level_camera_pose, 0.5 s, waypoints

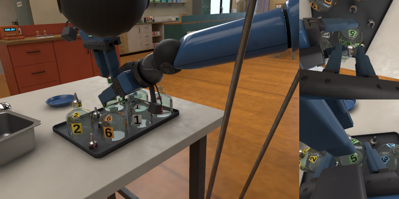R -111 200 605, -68 52 52, 61 0 79, 64. L -114 136 606, 14 98 16, -75 0 66, 31. Base. Camera 282, -2 34 94, 100 5 0
R472550401432552552561500579064 L472534401514598516425500566031 B500500500

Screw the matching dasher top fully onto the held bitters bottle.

R472550401432552552561500579054 L472535402496599512406500465031
